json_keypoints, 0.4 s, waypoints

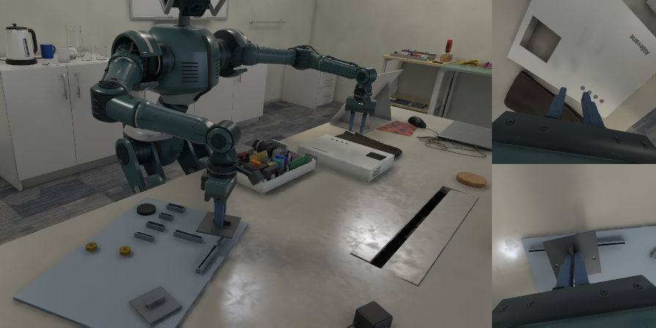R 554 -351 79, 0 0 -100, 46 -89 0, 5. L 495 485 117, 0 0 -100, -92 -38 0, 30. Base. Camera 1099 -959 578, -57 72 -40, 76 64 7
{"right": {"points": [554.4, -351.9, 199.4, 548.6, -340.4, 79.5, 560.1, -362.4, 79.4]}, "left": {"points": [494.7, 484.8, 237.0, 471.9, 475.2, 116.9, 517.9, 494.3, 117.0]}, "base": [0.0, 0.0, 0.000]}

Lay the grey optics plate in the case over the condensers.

{"right": {"points": [555.4, -208.0, 214.0, 547.7, -198.6, 94.1, 563.6, -214.8, 94.0]}, "left": {"points": [494.7, 484.7, 237.0, 472.0, 475.1, 117.0, 517.9, 494.2, 117.1]}}
